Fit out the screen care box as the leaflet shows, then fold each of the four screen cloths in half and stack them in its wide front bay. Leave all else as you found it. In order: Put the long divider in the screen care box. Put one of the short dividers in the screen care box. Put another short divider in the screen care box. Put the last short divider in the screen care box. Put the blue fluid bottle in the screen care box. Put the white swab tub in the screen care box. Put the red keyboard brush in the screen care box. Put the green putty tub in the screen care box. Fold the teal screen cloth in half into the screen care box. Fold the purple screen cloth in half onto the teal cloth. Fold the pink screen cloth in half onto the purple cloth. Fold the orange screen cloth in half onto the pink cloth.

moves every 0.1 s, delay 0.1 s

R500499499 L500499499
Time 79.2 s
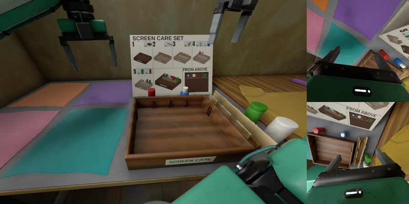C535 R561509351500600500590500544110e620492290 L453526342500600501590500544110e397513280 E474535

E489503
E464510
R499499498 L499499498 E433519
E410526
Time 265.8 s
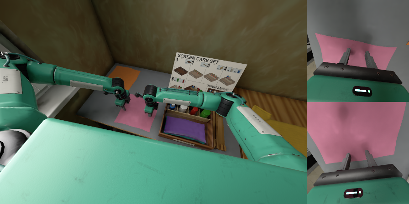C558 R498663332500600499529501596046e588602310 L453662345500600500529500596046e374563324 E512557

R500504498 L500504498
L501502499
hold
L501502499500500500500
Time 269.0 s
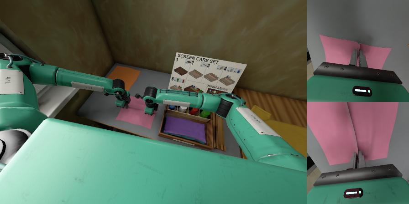C558 R498664332500600500528500596006e588602310 L453663346500600500528500596006e374563325 E512557

hold
R501501499500500500495 L500501499500501500495
hold
hold
hold
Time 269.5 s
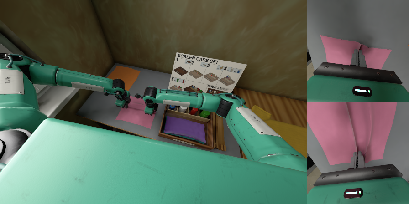C558 R498664332500600500528500596002e588602310 L453663346500600500528500596002e374563325 E512557

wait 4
R501499499 L501499499
R501496499 L501496499
R501490499 L500491499
R501486499 L500486499
R501485498 L500484498
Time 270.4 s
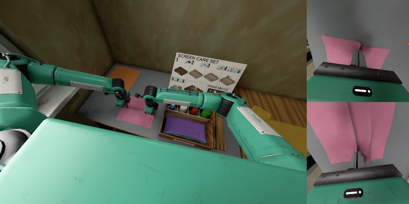C558 R498660332500600500528500596002e589601310 L453660345500600500529500596002e373562324 E512557

R501484499 L500484498
R501478499 L501478500
R501471499e500484507 L501471500
R501468499 L501468499
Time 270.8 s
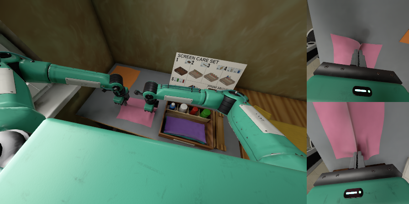C558 R498651332500600501528500596002e589597312 L453651345500600500528500596002e371558322 E512557

R500468499 L500468499
R500468499 L500468499
R501468499e500492504 L500468499e497486496
R501468499e499484507 L501468500e497485497
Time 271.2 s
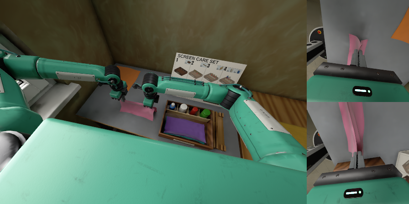C558 R498637332500600500528500596002e589591315 L453637345500600500528500596002e369553320 E512557

R502469499 L502468499e498488497
R505470499 L504470498e500490499
R507472497 L506473497e501489501
R509473497e506479504 L508473498
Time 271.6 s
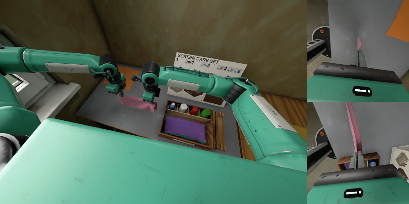C558 R500625332500600500528500596002e591584317 L454624345500600500528500596002e368548318 E512557

R509474497e507470506 L509473498
R509474498e508474504 L509474497500499500500
R509475498 L508475498
R506484498499499500500 L505484498
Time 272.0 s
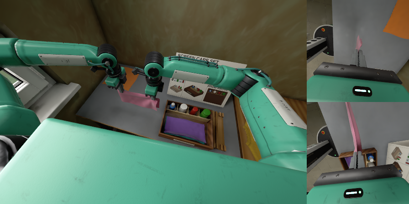C558 R503614331499600500528500596002e594574318 L458614344501600500528500596002e369543319 E512557

hold
R501500499500500499500
hold
hold
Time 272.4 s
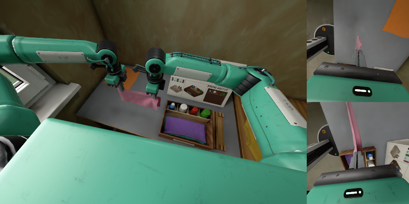C558 R503613331500600500528500596002e594573319 L458612344501600500528500596002e369543319 E512557

R501499498
hold
hold
hold
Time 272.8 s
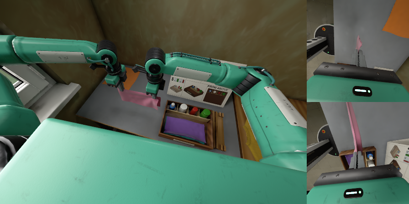C558 R503613331500600500528500596002e594573319 L458612344501600500528500596002e369543320 E512557

hold
hold
hold
hold
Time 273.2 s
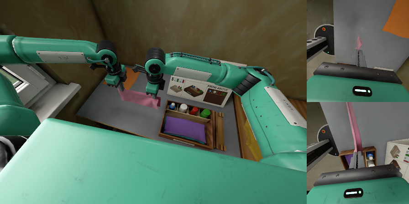C558 R503613331500600500528500596002e594573319 L458612344501600500528500596002e369543320 E512557

R501499499
hold
hold
hold
hold
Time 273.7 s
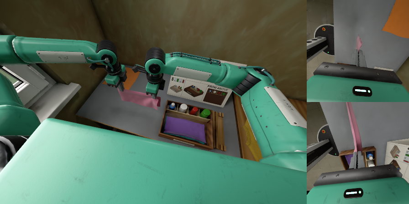C558 R503613331500600500528500596002e594573319 L458612344501600500528500596002e369543320 E512557

hold
R503499498 L502498498
R512497496 L511496496
R521495494e520488495 L521494494
R527494493e528480493 L526493493500500501500
R529493492e527485491 L528494492
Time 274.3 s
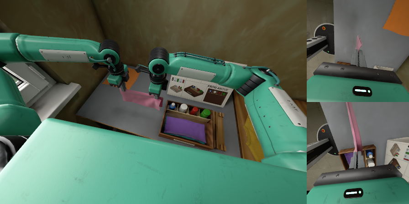C558 R509611330500600500528500596002e602568317 L464611343500600500528500596002e375541325 E512557

R535495490e532493486 L534496490
R541498488 L540498488
R545499487 L544499487e543493527
R546500487 L546499486e546493526
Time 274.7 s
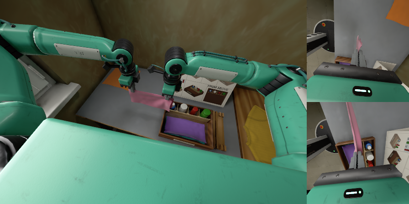C558 R524610326500600500528500596002e618566308 L479609339500600500528500596002e391538335 E512557

R546500487 L545499487e547495523
R545499486 L544499487
R545499486 L544499487
R545499487 L545500486
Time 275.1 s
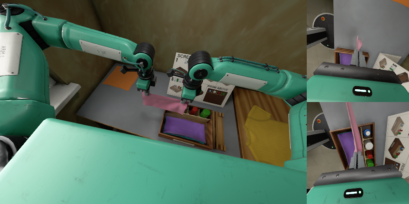C558 R543610320499600500528500596002e635566294 L498609333500600500528500596002e411536344 E512557

R545499487 L545500487
R545499487 L544499487e549498509
R545500487 L544499487
R543500488 L542500488
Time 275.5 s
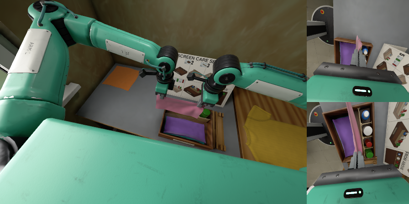C558 R563610315499600500528500596002e649565275 L518610328500600500528500596002e432536349 E512557

R531502493 L531502493
R519504498 L519505498
R513506501 L513507502
R512507502 L511507503
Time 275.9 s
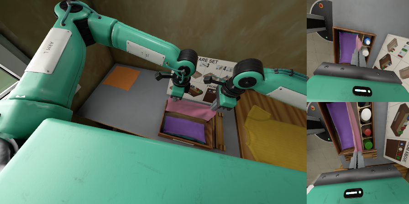C558 R575612313499600500528500596002e654565264 L530611325500600500528500596002e443538350 E512557

R508509502 L507509502
R504512501 L503512502
R500514501 L499514502
R499514502 L498515502
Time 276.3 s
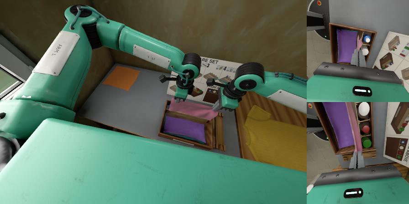C558 R579617314500600500528500596002e655567261 L533616327500600500528500596002e446541350 E512557

R499514502 L499516502
R500516501 L499517502
R500516501 L499517501
R499515500e499504501 L499515501
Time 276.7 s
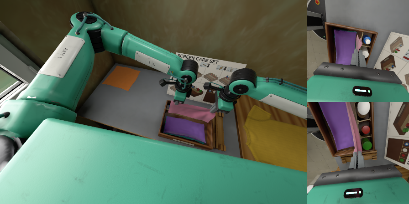C558 R579624315500600500528500596002e655570261 L534623328500600500527500596002e447546350 E512557

R499509500e500500501 L498508500
L498502499
hold
hold
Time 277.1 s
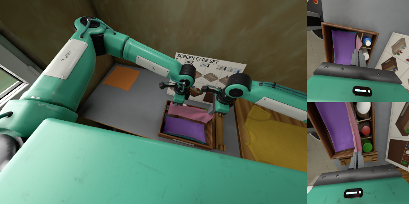C558 R579627315500600500528500596002e655570261 L534627328500600500528500596002e447547350 E512557

hold
hold
hold
hold
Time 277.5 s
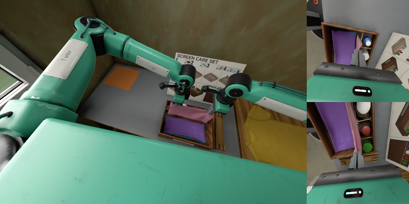C558 R579627315500600500528500596002e654570261 L534627328500600500528500596002e447547350 E512557

hold
hold
R499507497 L498507498
R499514496 L498514496e504506500
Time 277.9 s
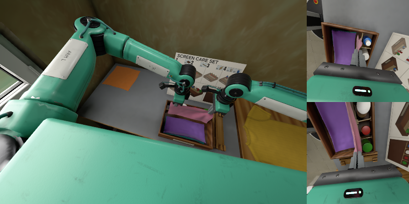C558 R579627315500600500528500596002e655571261 L534627328500600500528500596002e447548350 E512557

R498513494 L497514494
R497507493 L497508493
R497505492 L496506492
R497506491 L496506492
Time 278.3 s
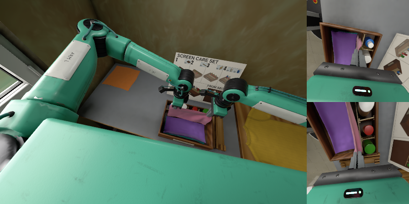C558 R578632313500600500528500596002e655572260 L533632325500600500528500596002e448549350 E512557

R496508489 L496508490
R496510488 L495510488
R496511487 L495511487
R495511487 L495511487
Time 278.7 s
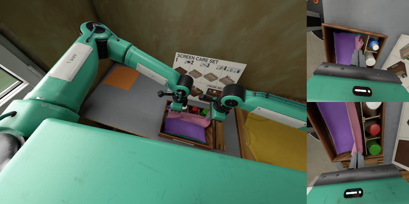C558 R577637308500600500528500596002e655575258 L532636321500600500528500596002e449552350 E512557

R495512487 L495512487
R496512487 L495512486
R496512486 L495512486
R496512486 L495512487
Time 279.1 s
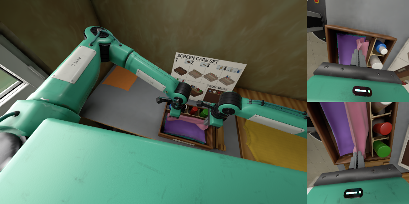C558 R575642303500600500528500596002e655577256 L530642316500600500528500596002e451556350 E512557

R495512486 L495513487
R495512486 L494513486
R495512486 L494512486
R495513485 L495512485
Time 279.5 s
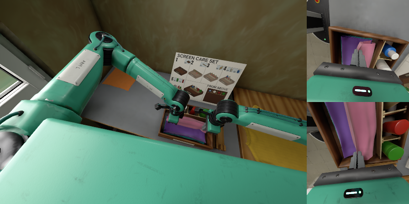C558 R574647298500600500528500596002e655580255 L529647311500600500527500596002e452559350 E512557

R495513484 L495513484
R495512484 L494513484
R496510487 L495510486
R496507489 L496507489e504505499
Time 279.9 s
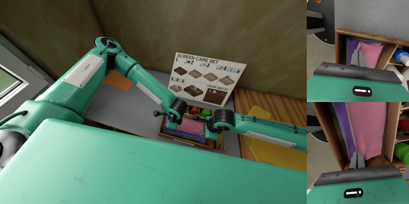C558 R572653292500600500528500596002e654583253 L527653305500600500528500596002e454563350 E512557

R496506490 L496506490e505502499
R497506490 L496506491
R498503494 L497504494
hold
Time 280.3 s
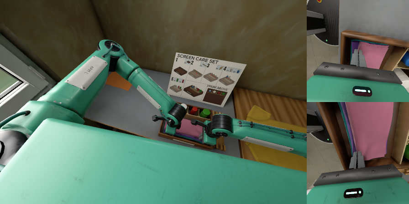C558 R571657287500600500528500596002e654585252 L525657300500600500528500596002e456566349 E512557

hold
hold
R499500499
R499500499500500500515 L499499499500500500515
R499499499500500500514 L499499499500500500514
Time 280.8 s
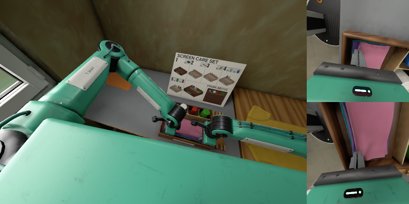C558 R571657287500600500528500596002e654585252 L525657300500600500528500596004e456566349 E512557

hold
hold
hold
hold
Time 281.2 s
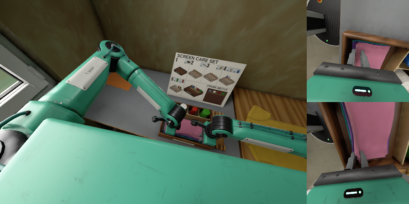C558 R571657287500600500528500596016e654585251 L525657300500600500528500596016e456566349 E512557

hold
R499497498 L498497498
R498494496 L498494496
R498493495 L498493496
R498492496 L498492496
R499486497 L498486497
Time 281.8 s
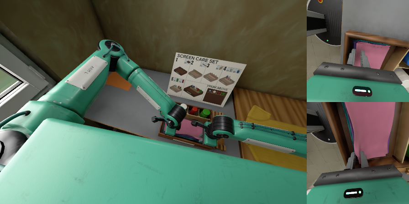C558 R570655286500600500528500596016e655584251 L525655299500600500527500596016e456565349 E512557

R499479500500499500503 L499479500501500500503
R499474507e502487507 L500474507
R500471513500500500503e500485511 L500471513500500500503
R500469516 L500470516
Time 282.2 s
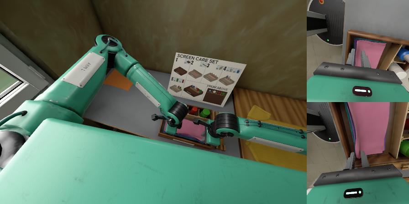C558 R570646288500600500527500596022e655579253 L525645301500600501528499596022e453557350 E512557

R500471515 L500472515
R500482509 L500482509
hold
hold
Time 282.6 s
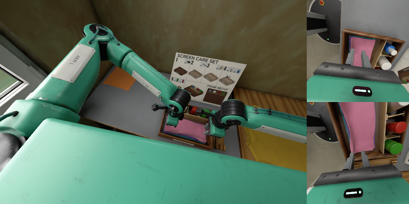C558 R571636293500600500527500596022e656576255 L526636306500600500528500596022e450552350 E512557

hold
hold
hold
R498499500 L498500499
R497499500 L497500499
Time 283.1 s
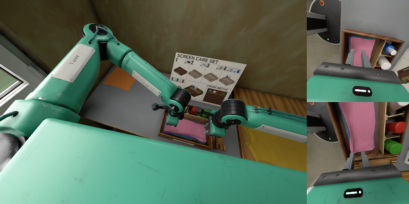C558 R571636293500600500527500596022e655576256 L525636306500600500528500596022e450552351 E512557

hold
hold
hold
L487500515500500500508
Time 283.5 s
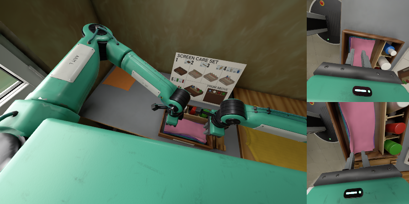C558 R570636293500600500527500596022e655576256 L525636306500600500528500596022e450552351 E512557

L474501531500501500516
L468502538
L468501537500501500508e456493498
L470501536e460493496
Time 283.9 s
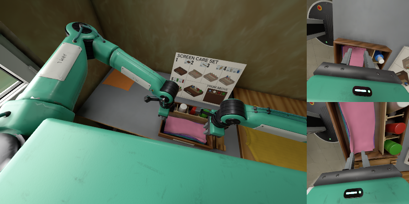C558 R570636293500600500527500596022e656576256 L513637320500600500529500596046e432550350 E512557

L470501536500501500509e460497494
L470502536e461498493
L470502536500501500507e465499492
L470504537e468501491
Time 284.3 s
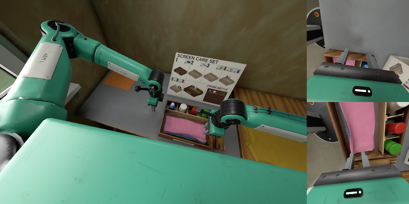C558 R571636293500600500527500596022e656576256 L501638337500600500530500595062e415549348 E512557

Re499500502 L471506536501501500507e472501492
L471507536e476501492
L471507536500501500507
L471508536
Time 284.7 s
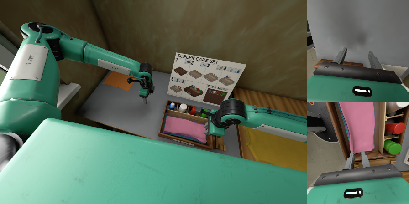C558 R571637293500600500527500596022e656576256 L488641353500600500532500595076e403550344 E512557

L472507537501500500507
L472507537501500500500
L472507536500501500507
L472507536
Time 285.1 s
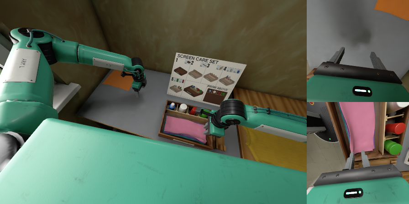C558 R571637293500600500527500596022e656576256 L476645369500600500532500595090e396552341 E512557

L471507536501501500507
L471507536
L472507536501501500507e499503499
L472507536
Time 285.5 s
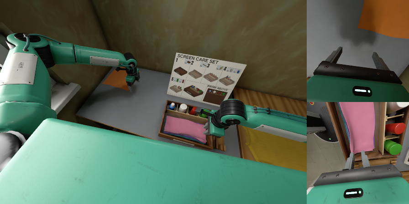C558 R571636293500600500527500596022e656576256 L464648385500600500534500594104e393554339 E512557

L473507535
L479508527
L486509519
L489509516
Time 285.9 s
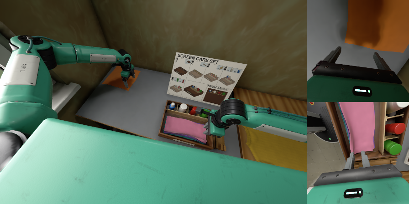C558 R571636293500600500527500596022e656576256 L455651398500600500534500594104e394557339 E512557

L490508514
L494505509
L498501502500501500500
hold
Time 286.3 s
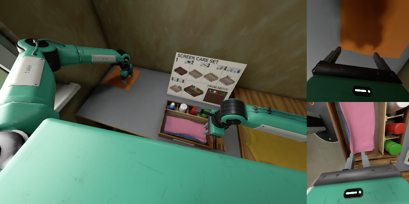C558 R571636293500600500527500596022e656576256 L452654402500600500534500594104e395559340 E512557

hold
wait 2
L501499499
hold
L501499499
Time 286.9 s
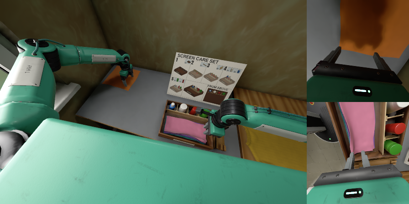C558 R571636293500600500527500596022e656576256 L452654402500600500535500594104e395559340 E512557

hold
hold
hold
L501511504500499500500
L501522508
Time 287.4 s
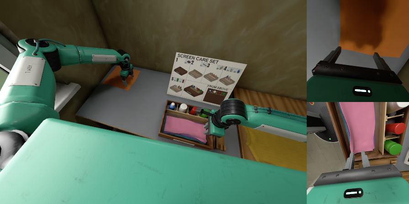C558 R571636293500600500527500596022e656576256 L453654402500600500534500594104e396560340 E512557

L501520505
L500510501
L500505499
L500505498
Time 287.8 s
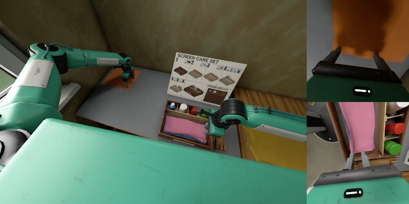C558 R571636293500600500527500596022e656576256 L453662404500600500534500594104e399564341 E512557

hold
L499502499
hold
hold
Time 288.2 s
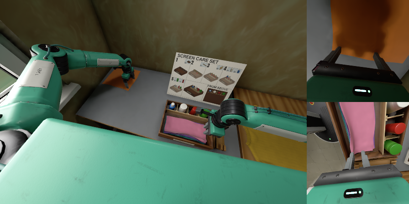C558 R571636293500600500527500596022e656576256 L453663405500600501534499594104e399565342 E512557

L507502492
L514502485
L517502482
L517502482499499501500
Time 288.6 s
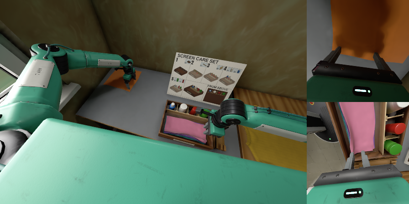C558 R571636293500600500527500596022e656576256 L457663401500600501534499594104e399564342 E512557

L518502482
L518502482e509499504
L518502481499500500500e509498504
L518502481
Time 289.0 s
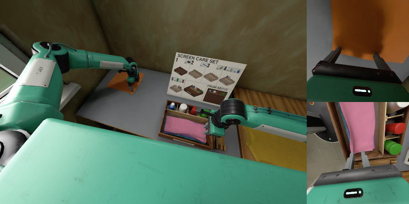C558 R571636293500600500527500596022e656576256 L465663395500600501532499595104e401563343 E512557

L517502482
L517502482499499500500
L518502482
L518502482
